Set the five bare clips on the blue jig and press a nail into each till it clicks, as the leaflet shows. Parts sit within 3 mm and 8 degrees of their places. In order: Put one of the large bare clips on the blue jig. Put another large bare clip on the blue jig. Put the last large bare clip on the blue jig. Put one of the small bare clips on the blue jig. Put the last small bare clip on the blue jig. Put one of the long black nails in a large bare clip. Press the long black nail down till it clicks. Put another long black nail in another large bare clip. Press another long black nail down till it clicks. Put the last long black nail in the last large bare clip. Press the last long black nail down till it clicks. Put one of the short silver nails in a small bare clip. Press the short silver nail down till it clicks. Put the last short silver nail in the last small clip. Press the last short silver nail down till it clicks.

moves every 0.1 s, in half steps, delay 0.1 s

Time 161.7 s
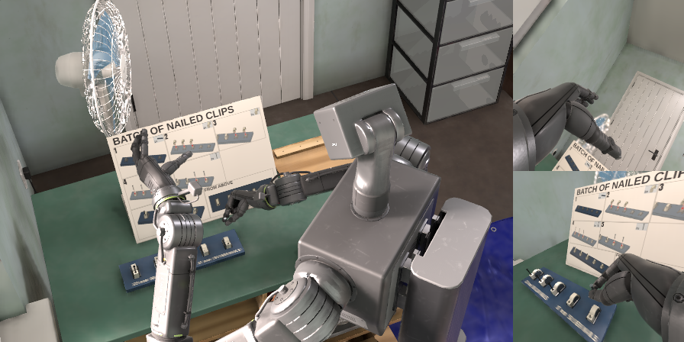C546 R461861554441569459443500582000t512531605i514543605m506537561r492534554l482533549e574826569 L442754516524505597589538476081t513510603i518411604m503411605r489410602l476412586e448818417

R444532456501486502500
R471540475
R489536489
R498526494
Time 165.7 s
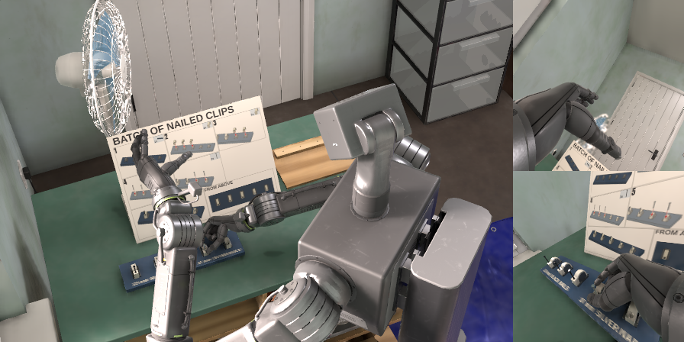C546 R449874545444563446436508576009t512524604i513554605m506537562r492534555l482533550e562833563 L442754516524505597589538475081t513510603i518411604m503411605r489410602l476412586e448818417

R502488499503500503500
R502478499504500505500i499499500
R505470496507500508500i500498500
R508470493510500509500
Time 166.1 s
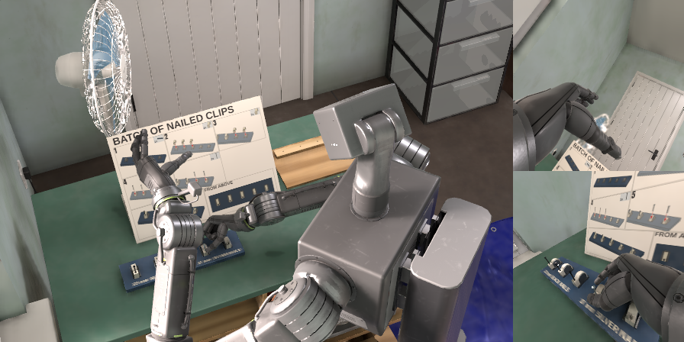C546 R449873545443563447436506576010t512524604i513556605m506537562r492534555l482533550e563833563 L442754516524505597589538475081t513510603i518411604m503411605r489410602l476412586e448818417

R512478487513500512500
R517486483513500512500e523512482
R516496485511500511500
R513502488507500506500
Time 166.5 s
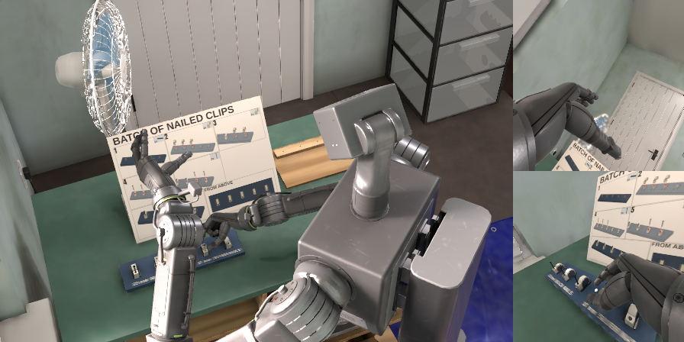C546 R451869543439563451436497576009t512524604i513554605m506537562r492534555l482533550e566834560 L442754516525505597589538475081t513510603i518411604m503411605r489410602l476412586e448818417

R508510493503500503500
R503514497
R502518499
R502518499
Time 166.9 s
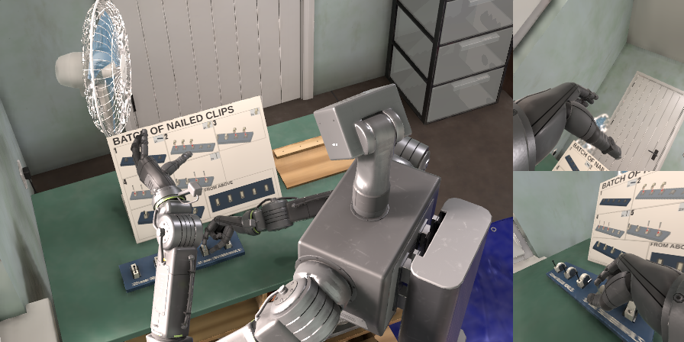C546 R452870542437562453436493576009t512524604i513554605m506537562r492534555l482533550e568836558 L442754516524505597589538475081t513510603i518411604m503411605r489410602l476412586e448818417

hold
Ri498502501
Ri498503501
hold
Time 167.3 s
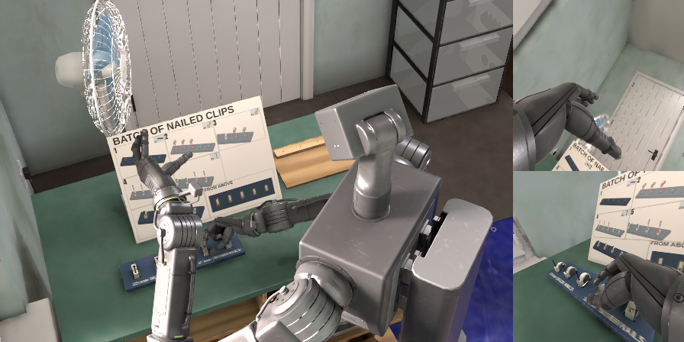C546 R452871542437562453436492576008t512524604i515552605m506537562r492534555l482533550e568836557 L442754515524505597589538476081t513510603i518411604m503411605r489410602l476412586e448818417

R502506499i497504501
R502500499i497505501
R502488499
R502480499i496504501
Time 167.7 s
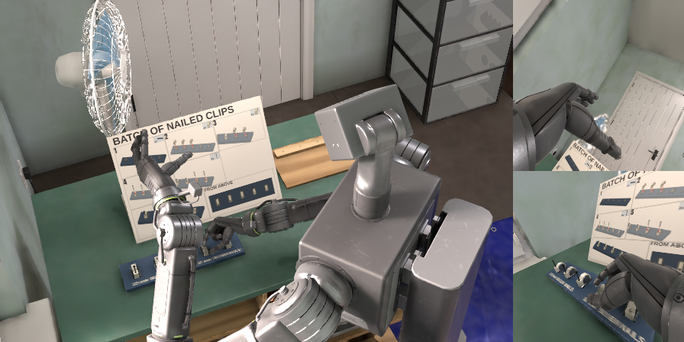C546 R452871542437562453436492576008t512524604i514553605m506537562r492534555l482533550e568836557 L442754516524505597589538476081t513510603i518411604m503411605r489410602l476412586e448818417

Ri497503501
R503488497i500499500
Ri500497499
hold
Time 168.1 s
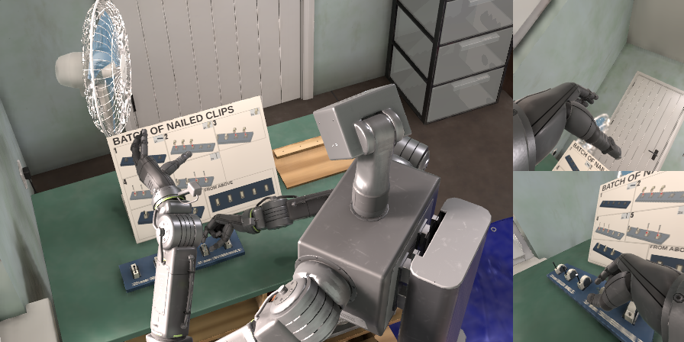C546 R452868542437562453436493576010t512524604i512557606m506537562r492534555l482533550e568835559 L442754516524505597589538475081t513510603i518411604m503411605r489410602l476412586e448818417

Ri500499499
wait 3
R501500502
hold
hold
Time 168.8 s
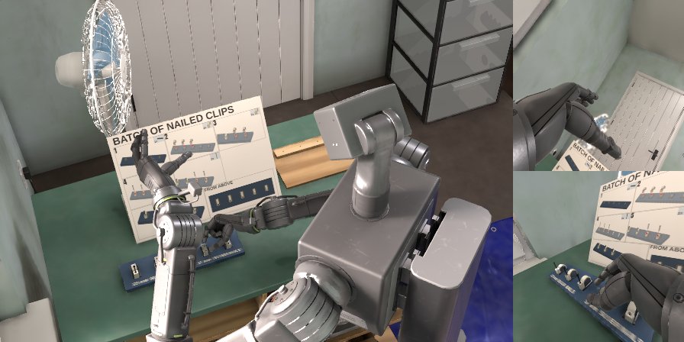C546 R452868542438562453436493576009t512524604i513555605m506537562r492534555l482533550e568835559 L442754516524505597589538475081t513510603i518411604m503411605r489410602l476412586e448818417

hold
R502488499
R504476500
R519464514500506500500
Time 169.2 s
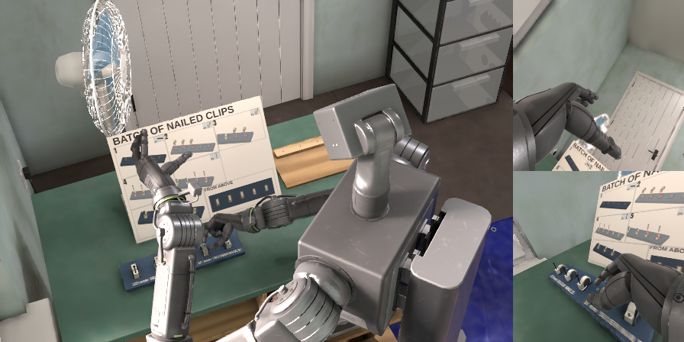C546 R452867542437562453436493576009t512524604i513555605m506537562r492534555l482533550e568835559 L442754516524505597589538475081t513510603i518411604m503411605r489410602l476412586e448818417

R537460533500512500500
R562468557499518498500e559476519
R579478574499522498500e577468519
R592490584501526497500e585464513
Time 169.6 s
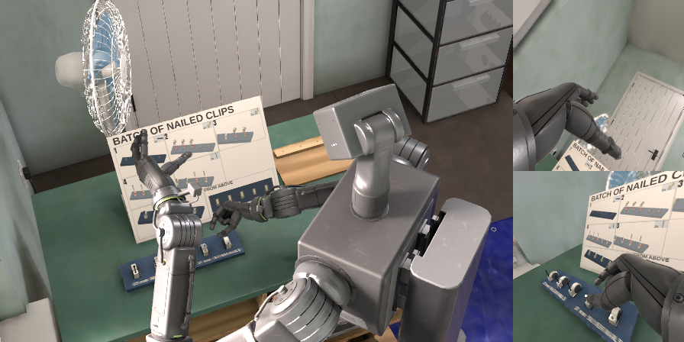C546 R459861549435563458442494581009t512524604i513555605m506537562r492534555l482533550e574832561 L442754516525505597589538475081t513510603i518411604m503411605r489410602l476412586e448818417

R593496586501528497500e586464504
R593498588501530497500e584464499
R593498588499532498500e579464494
R593500588499532498500e574464492
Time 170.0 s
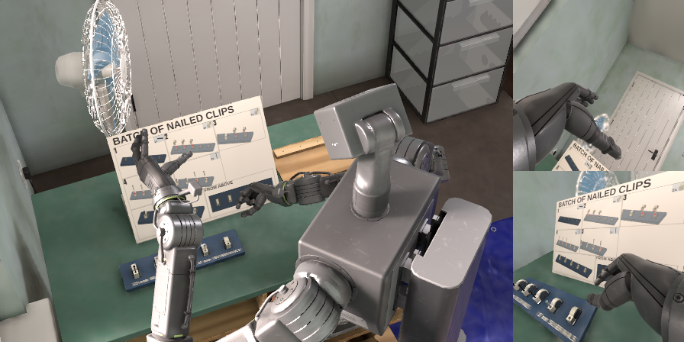C546 R475860565430564469456494590009t512524604i513555605m506537562r492534555l482533550e589826563 L442754516525505597589538475081t513510603i518411604m503411605r489410602l476412586e448817417

R593500588499534498500e568464488
R593500588499534498500e563464485
R591500588499536498500e558466483
R590500591499536498500
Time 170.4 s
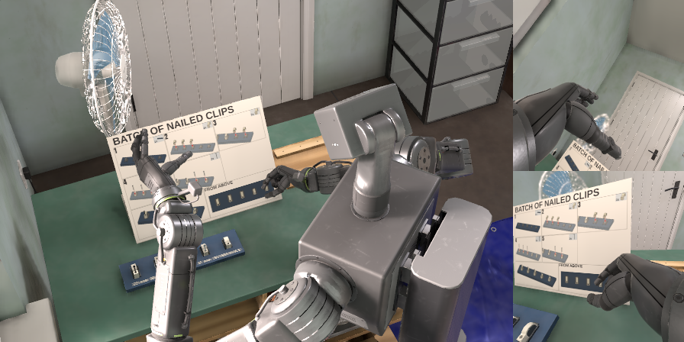C546 R492860581426565483474496597009t512524604i513555605m506537562r492534555l482533550e602819562 L442754516525505597589538475081t513510603i518411604m503411605r489410602l476412586e448817417

R590500591499536498500
R588500592500536496500
R589500594499536496500e533478485
R587500594499536496500e526478490
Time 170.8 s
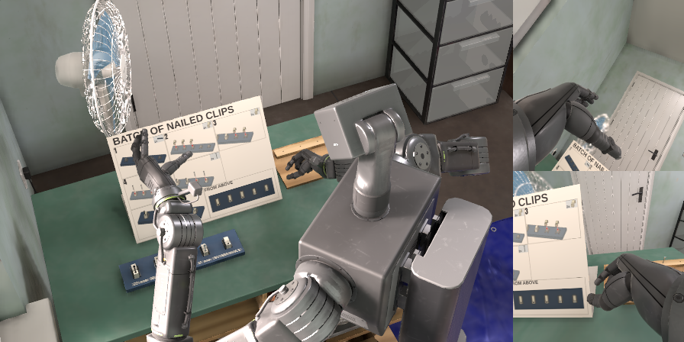C546 R507860598425566498495497600009t512524604i513555605m506537562r492534555l482533550e611813559 L442754516525505597589538475081t513510603i518411604m503411605r489410602l476412586e448818417

R586500597499536498500e521480494
R582500598499534498500e514484497
R581500599499534498500e509488501
R579500600499534498500e503488507
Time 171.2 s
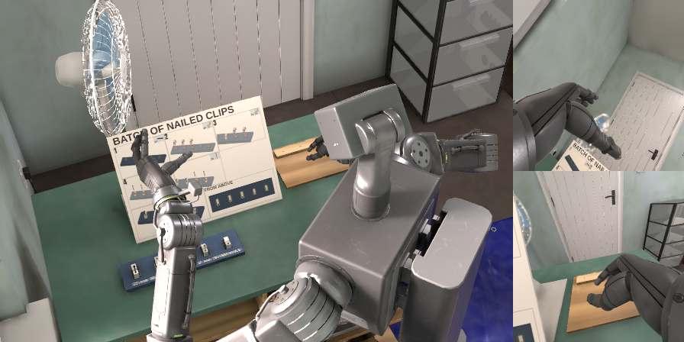C546 R522860615427567512515498599009t512524604i513555605m506537562r492534555l482533550e615809558 L442754516525505597589538475081t513510603i518411604m503411605r489410602l476412586e448818417

R578500602499534498500
R576502603499532498500
R574508604499532498500e485496521
R565526597497530499500
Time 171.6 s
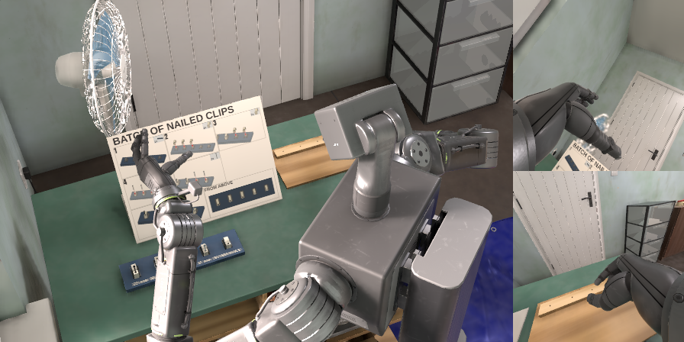C546 R535861634431568525533499594009t512524604i513555605m506537562r492534555l482533550e615807559 L442754516524505597589538475081t513510603i518411604m503411605r489410602l476412586e448818417

R552542587497526499500
R529558562499522498500
R508562536499518498500
R495558515
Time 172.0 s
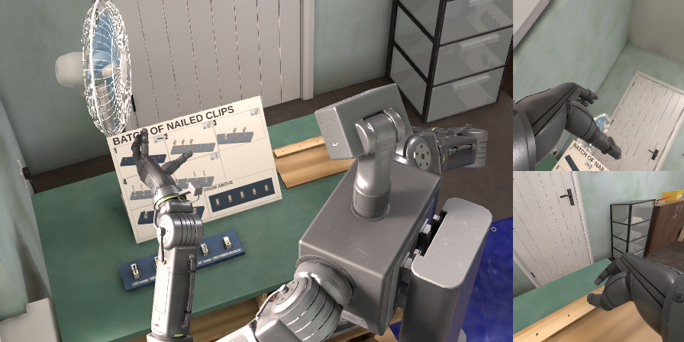C546 R543869649435568534547500588009t512524604i513555605m506537562r492534555l482533550e610810563 L442754516524505597589538475081t513510603i518411604m503411605r489410602l476412586e448818417

R491546504e467536498
R494532500e476522499
R496520500e483514500
R497510499
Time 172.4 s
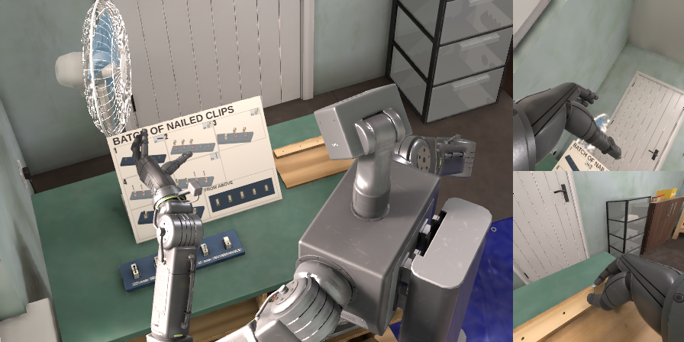C546 R542877650437569536550500587009t512524604i513555605m506537562r492534555l482533550e604817562 L442754516524505597589538475081t513510603i518411604m503411605r489410602l476412586e448818417

R499504498
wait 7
R501496497
hold
hold
hold
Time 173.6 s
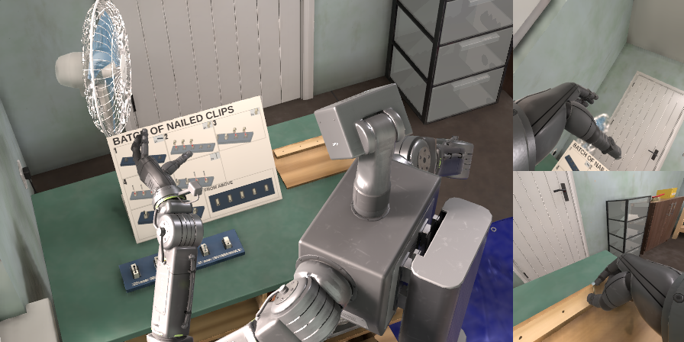C546 R541878650437569536550500587009t512524604i513555605m506537562r492534555l482533550e603818562 L442754516524505597589538475081t513510603i518411604m503411605r489410602l476412586e448818417

Rt500504500i500496500
hold
Rt500504500
Rt500504500i500496500
Rt500504500i500496500
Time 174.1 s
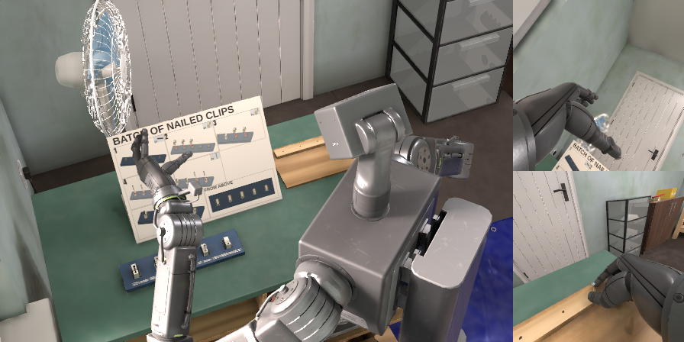C546 R541878650437569536550500587003t513528604i513551605m506537562r492534555l482533550e603818562 L442754516524505597589538475081t513510603i518411604m503411605r489410602l476412586e448818417

Rt500504500i500496500
Rt500504500i501495500
Rt500504500i501496500
Rt500504500i501495500
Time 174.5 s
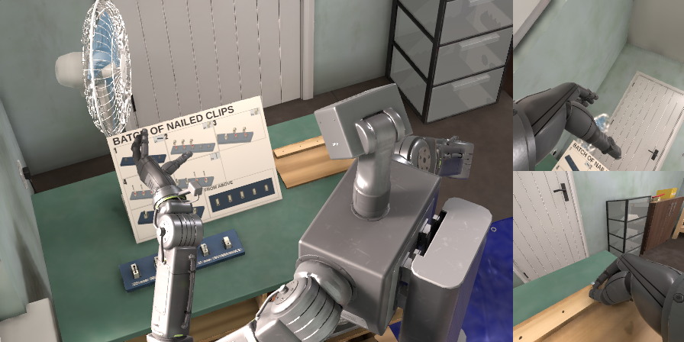C546 R541878650437569536550500587000t513532604i514546606m506537562r492534555l482533550e603818562 L442754516524505597589538475081t513510603i518411604m503411605r489410602l476412586e448818417

Rt500501499i500499499
Ri500499499m500500499
R501498497i500499499r499500499
Rl500500499
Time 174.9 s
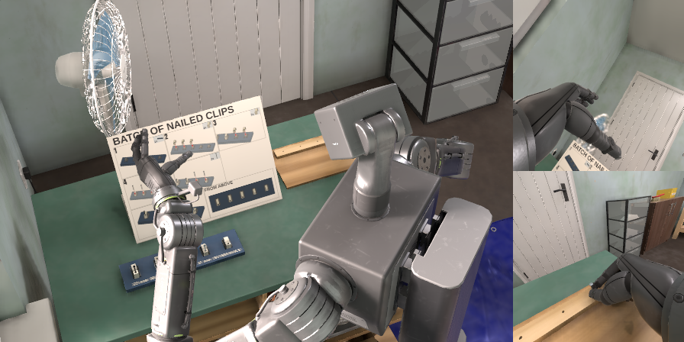C546 R541878650437569536550500587000t512532604i514544606m506537562r492534555l482533550e603818562 L442754516524505597589538475081t513510603i518411604m503411605r489410602l476412586e448818417

hold
hold
R501490497
R501480497
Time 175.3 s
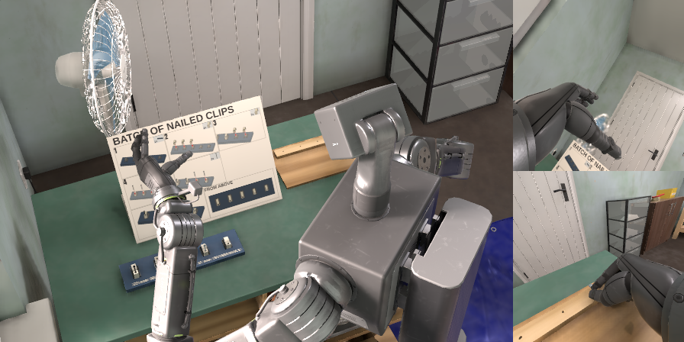C546 R541878650437569536550500587000t512531604i514543605m506537561r491534554l482533549e603818562 L442754516524505597589538475081t513510603i518411604m503411605r489410602l476412586e448818417

R499466498
R499454496500498500500
R494436485500494500500e529454514
R483426468500490500500e537446511
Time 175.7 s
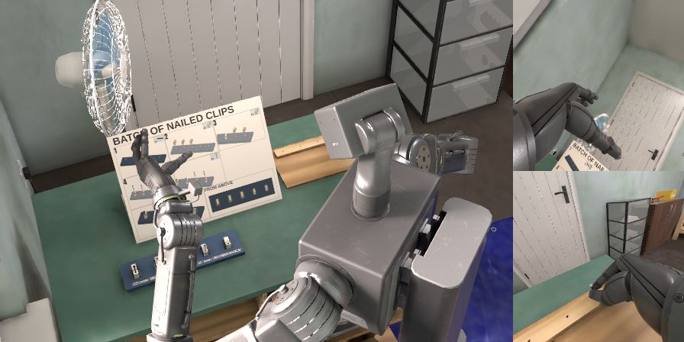C546 R541872650437569536549500587000t512531604i514543605m506537561r491534554l482533549e605815563 L442754516524505597589538475081t513510603i518411604m503411605r489410602l476412586e448818417

R465434439500486500500e536458499
R450452412500484500500e529480486
R441472395500482500500e522500478
R436486390501480502500e514512477
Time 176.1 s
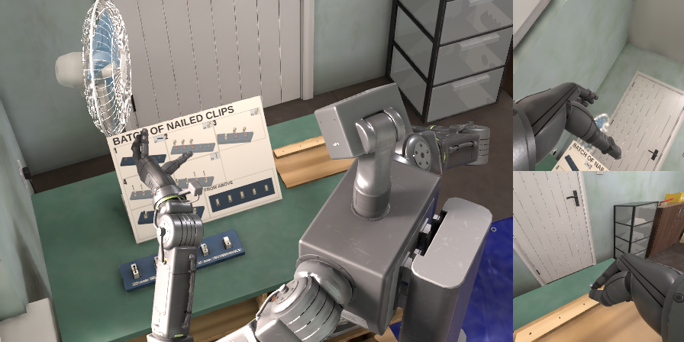C546 R535861639435569531542500591000t512531604i514543605m506537561r491534554l482533549e611808563 L442754516524505597589538475081t513510603i518411604m503411605r489410602l476412586e448817417

R434494389501480502500e506518478
R432498389501478502500e499522481
R430498390500478500500e493524483
R428498391500478500500e488528487
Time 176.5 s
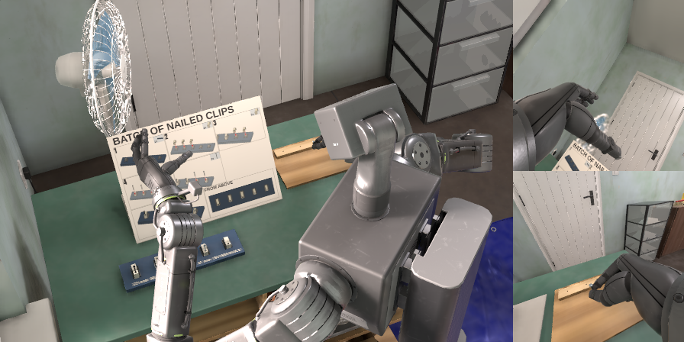C546 R523860620431569523531500595000t512531604i514543605m506537561r491534554l482533549e613810559 L442754516524505597589538475081t513510603i518411604m503411605r489410602l476412586e448818417

R426498392500478500500e481530490
R423498393499476503500e475534493
R422500396499476503500e467538494
R420500396498476501500e461544494
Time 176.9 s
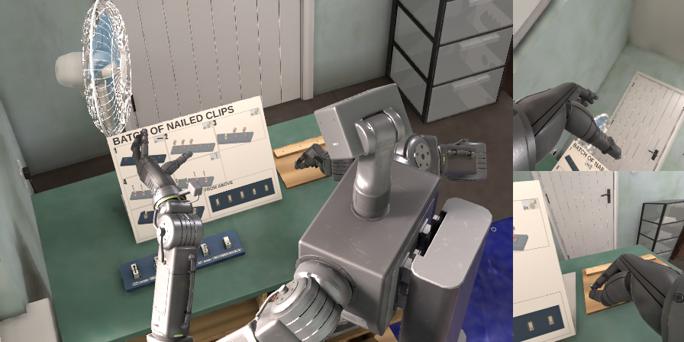C546 R510860601429569514519500598000t512531604i514543605m506537561r491534554l482533549e610816557 L442754516524505597589538476081t513510603i518411604m503411605r489410602l476412586e448817417

R417498400500478500500e452548493
R415498400500478500500e446550489
R413498401501478502500e440552485
R411498402499476503500e435554483
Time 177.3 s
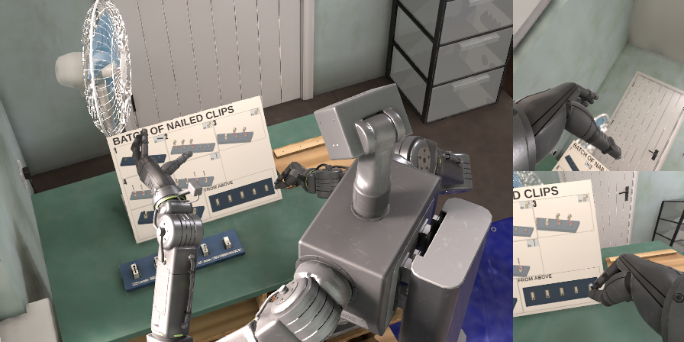C546 R495860583428569505506499600000t512531604i514543605m506537561r491534554l482533549e602824555 L442754516524505597589538476081t513510603i518411604m503411605r489410602l476412586e448818417

R411498402498478501500e429554479
R411498402500478500500e424552477
R410500405500480500500e420548472
R413506408500480500500e420544467
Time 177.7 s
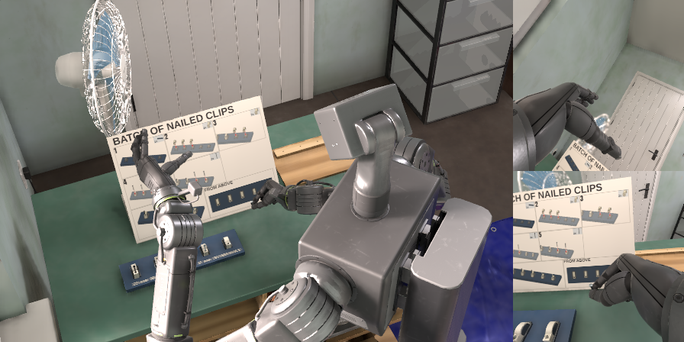C546 R480861566428569496494500600000t512531604i514543605m506537561r491534554l482533549e590834551 L442754516524505597589538476081t513510603i518411604m503411605r489410602l476412586e448818417

R421514415498482501500e426536467
R434522427500486500500e440528468
R457532451501490502500
R479540474
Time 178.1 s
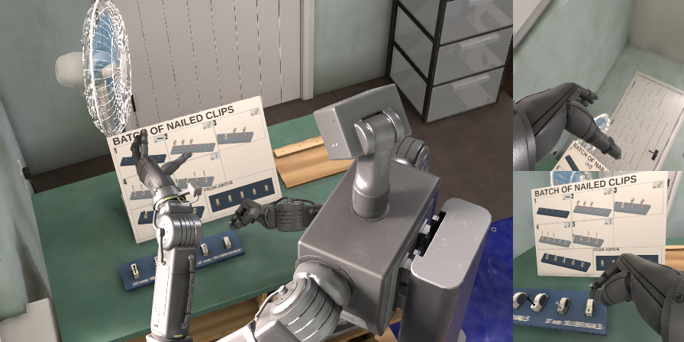C546 R466864552429569489484500599000t512531604i514543605m506537561r491534554l482533549e577841545 L442754516524505597589538476081t513510603i518411604m503411605r489410602l476412586e448818417

R494536490
R499526498
R502512499
R502506499
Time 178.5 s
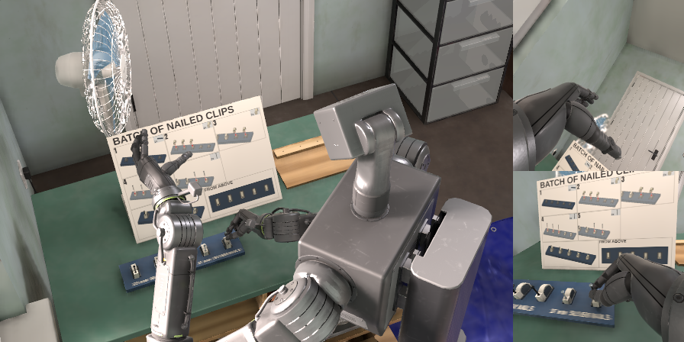C546 R465869550428569488483499598000t512531604i514543605m506537561r491534554l482533549e575842542 L442754516524505597589538476081t513510603i518411604m503411605r489410602l476412586e448817417

hold
hold
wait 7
R501504502493500505500
R501508502486500508500
